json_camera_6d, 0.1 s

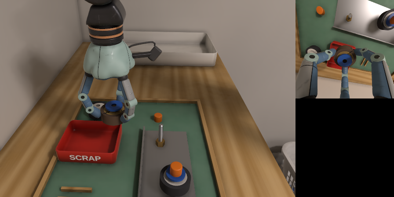R -71 22 516, 1 84 54, -28 52 -81, 52, tips 0 -33 147, 30 18 147, -29 17 146. Base. Camera 422, 1 -84 -54
{"arm": {"position": [-0.071, 0.022, 0.516], "rotation": [0.960, 0.145, -0.242, -0.282, 0.518, -0.808], "gripper": 0.052, "thumb": [0.000, -0.033, 0.147], "index": [0.030, 0.018, 0.147], "middle": [-0.029, 0.017, 0.146]}, "base": [0.000, 0.000, 0.000]}

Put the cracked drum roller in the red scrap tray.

{"arm": {"position": [-0.113, 0.032, 0.518], "rotation": [0.960, 0.150, -0.238, -0.281, 0.516, -0.809], "gripper": 0.037, "thumb": [0.000, -0.023, 0.144], "index": [0.018, 0.010, 0.143], "middle": [-0.019, 0.011, 0.143]}, "base": [0.000, 0.000, 0.000]}
